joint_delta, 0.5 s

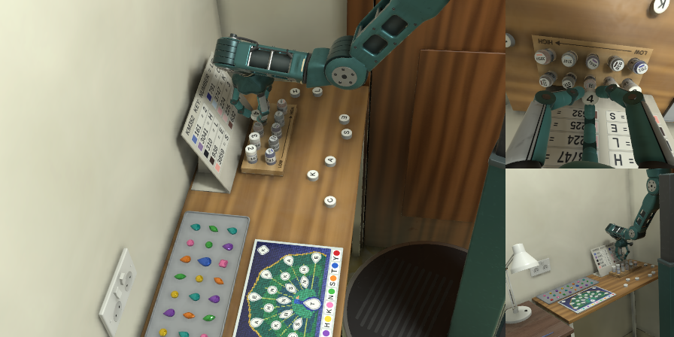R joints -14 27 68 -39 -105 -79, 512 39 101, 0 0 -100, 8 100 0, 22, tips 0 -18 152, 17 10 152, -18 10 151. Torso joints 778. Base. Camera -205 1067 1258, 40 -55 -74, -86 -51 -9

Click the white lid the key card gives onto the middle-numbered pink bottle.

R500504427510554544485t500510496i487493494m512494494
